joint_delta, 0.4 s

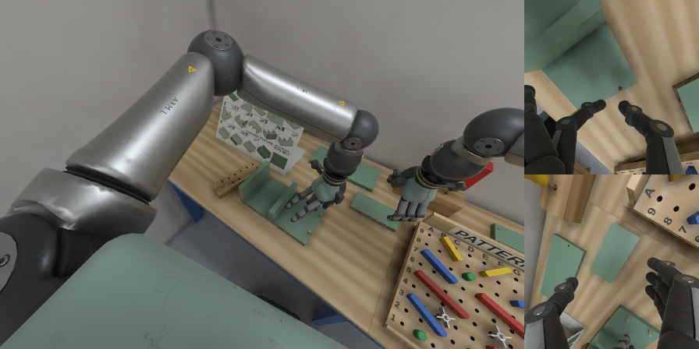R joints 111 37 -116 107 -67 -3 -42, 579 -194 148, 27 0 -96, -90 -35 -25, 101, tips 0 -60 145, 23 59 147, 0 59 147, -23 59 147. L joints 104 9 -112 97 -69 11 -50, 487 -1 97, 0 0 -100, 66 -75 0, 18, tips 0 19 146, 23 -102 129, 0 -16 147, -23 -103 129. Torso joints 716. Base. Camera 124 32 638, 57 28 -77, 43 -90 0

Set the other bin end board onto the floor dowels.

R397367513240469627648503t500499500i500500500m500501500r500501500 L500499500499499501500498t500498499i500500500m500500500r500500501 B500500500
